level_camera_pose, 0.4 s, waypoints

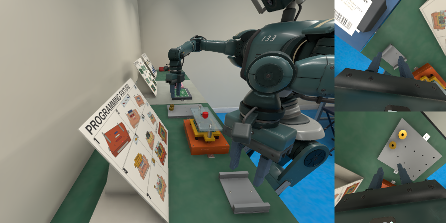R 40 272 844, 0 100 -1, 65 1 76, 40. L 163 257 259, -1 100 0, -54 0 84, 45. Base. Camera 400, -1 41 91, 100 2 0
R510568461500600499565501576040 L541564315499600500446500584045 B500500500

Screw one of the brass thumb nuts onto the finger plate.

R505583472500600500578500563040 L541564315500600500445500584045
